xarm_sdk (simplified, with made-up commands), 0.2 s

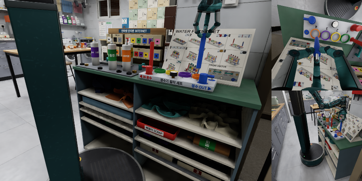R 531 -67 993, 0 1 -100, -21 98 1, 15, tips 0 -15 152, 14 8 152, -13 8 151. Base. Camera -57 -603 983, 39 85 -35, 91 -41 2
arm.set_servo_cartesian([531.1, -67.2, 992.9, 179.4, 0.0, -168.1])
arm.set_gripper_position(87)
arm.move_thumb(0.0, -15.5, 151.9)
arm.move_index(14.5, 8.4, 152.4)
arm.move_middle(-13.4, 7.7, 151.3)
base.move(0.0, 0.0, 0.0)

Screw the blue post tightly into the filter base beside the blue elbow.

arm.set_servo_cartesian([542.6, -107.9, 985.8, 179.9, -0.2, -175.6])
arm.set_gripper_position(2)
arm.move_thumb(0.0, 7.2, 138.1)
arm.move_index(-16.5, -6.6, 130.4)
arm.move_middle(12.6, -6.3, 133.3)
base.move(0.1, 0.0, 0.0)
